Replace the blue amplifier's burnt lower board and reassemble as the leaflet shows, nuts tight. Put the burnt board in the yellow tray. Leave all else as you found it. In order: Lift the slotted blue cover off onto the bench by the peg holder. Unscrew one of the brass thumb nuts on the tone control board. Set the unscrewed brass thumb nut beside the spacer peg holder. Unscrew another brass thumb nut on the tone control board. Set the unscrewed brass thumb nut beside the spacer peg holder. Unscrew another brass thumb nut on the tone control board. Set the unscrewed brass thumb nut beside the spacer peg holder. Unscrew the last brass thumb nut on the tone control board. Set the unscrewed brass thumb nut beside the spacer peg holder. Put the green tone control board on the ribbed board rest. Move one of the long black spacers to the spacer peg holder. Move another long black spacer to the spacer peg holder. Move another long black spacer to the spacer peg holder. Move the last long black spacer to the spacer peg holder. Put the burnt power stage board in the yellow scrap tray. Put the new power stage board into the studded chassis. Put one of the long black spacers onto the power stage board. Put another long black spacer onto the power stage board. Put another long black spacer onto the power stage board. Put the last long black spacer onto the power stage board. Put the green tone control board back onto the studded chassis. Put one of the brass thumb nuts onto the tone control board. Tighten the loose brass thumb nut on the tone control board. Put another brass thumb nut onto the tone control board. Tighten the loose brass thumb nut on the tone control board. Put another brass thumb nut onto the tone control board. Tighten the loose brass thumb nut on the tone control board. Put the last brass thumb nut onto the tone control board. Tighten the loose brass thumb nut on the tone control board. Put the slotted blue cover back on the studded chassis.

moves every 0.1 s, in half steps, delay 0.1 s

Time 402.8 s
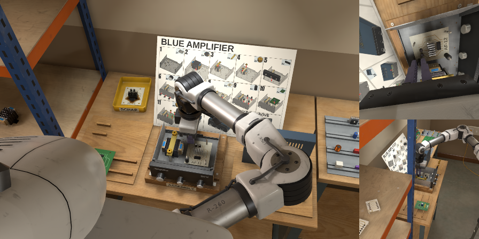C551 R499725416500600500480500402011e544649340

hold
hold
R500500500500500500515
hold
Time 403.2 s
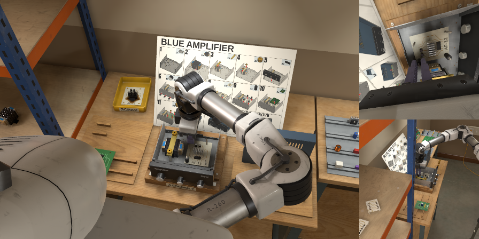C551 R499725416500600500480500402011e544649340

hold
hold
hold
hold
R500496500
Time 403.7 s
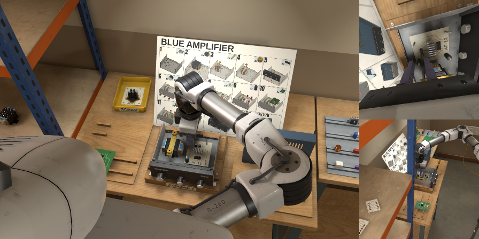C551 R499725416500600500480500402026e544649340

R500486500
R500472500
R500456500
R502448498
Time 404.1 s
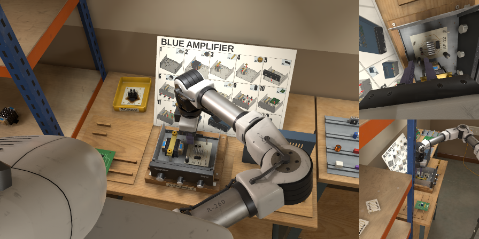C551 R499722417500600500480500402026e544648340

R508456492
R519470481
R536482464
R555490445
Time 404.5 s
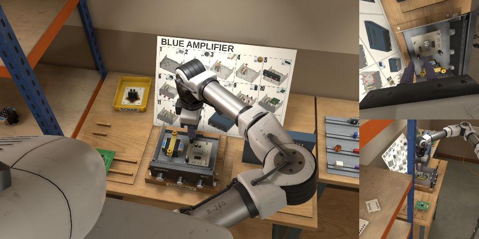C551 R500713415500600500480500402026e544643336

R570496430
R576500424
R580500422
R578500422
